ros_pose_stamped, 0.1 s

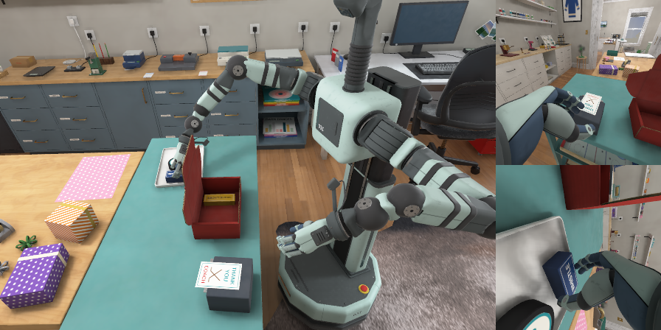R 646 -257 44, 53 -15 -84, 27 96 0, 54, tips 12 6 105, 20 72 106, 5 72 106, -8 34 55. L 443 329 210, 28 -69 -67, -93 -37 0, 32, tips 12 -17 105, 18 -61 105, 3 -62 105, -10 -62 102. Base. Camera 679 749 788, -26 -75 -60, -94 35 -4
right_pose: {position: {x: 0.6457, y: -0.2568, z: 0.0436}, orientation: {x: 0.130, y: 0.949, z: -0.039, w: 0.284}}
right_gripper: {position: 0.0538}
right_thumb: {thumb_x: 0.0122, thumb_y: 0.0060, thumb_z: 0.1046}
right_index: {index_x: 0.0200, index_y: 0.0725, index_z: 0.1057}
right_middle: {middle_x: 0.0053, middle_y: 0.0723, middle_z: 0.1056}
right_ring: {ring_x: -0.0084, ring_y: 0.0336, ring_z: 0.0552}
left_pose: {position: {x: 0.4431, y: 0.3294, z: 0.2097}, orientation: {x: 0.757, y: -0.511, z: 0.339, w: 0.228}}
left_gripper: {position: 0.0323}
left_thumb: {thumb_x: 0.0125, thumb_y: -0.0167, thumb_z: 0.1046}
left_index: {index_x: 0.0176, index_y: -0.0613, index_z: 0.1051}
left_middle: {middle_x: 0.0035, middle_y: -0.0618, middle_z: 0.1051}
left_ring: {ring_x: -0.0104, ring_y: -0.0622, ring_z: 0.1022}
base: {forward: 0.0000, left: 0.0000, turn_left: 0.000}

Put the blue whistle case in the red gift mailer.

right_pose: {position: {x: 0.6457, y: -0.2552, z: 0.0352}, orientation: {x: 0.130, y: 0.949, z: -0.039, w: 0.284}}
right_gripper: {position: 0.0539}
right_thumb: {thumb_x: 0.0122, thumb_y: 0.0063, thumb_z: 0.1046}
right_index: {index_x: 0.0200, index_y: 0.0724, index_z: 0.1057}
right_middle: {middle_x: 0.0053, middle_y: 0.0725, middle_z: 0.1057}
right_ring: {ring_x: -0.0084, ring_y: 0.0338, ring_z: 0.0548}
left_pose: {position: {x: 0.4432, y: 0.3296, z: 0.2096}, orientation: {x: 0.757, y: -0.511, z: 0.338, w: 0.228}}
left_thumb: {thumb_x: 0.0123, thumb_y: -0.0167, thumb_z: 0.1047}
left_index: {index_x: 0.0176, index_y: -0.0617, index_z: 0.1058}
left_ring: {ring_x: -0.0104, ring_y: -0.0620, ring_z: 0.1022}
base: {forward: -0.0001, left: 0.0002, turn_left: 0.000}
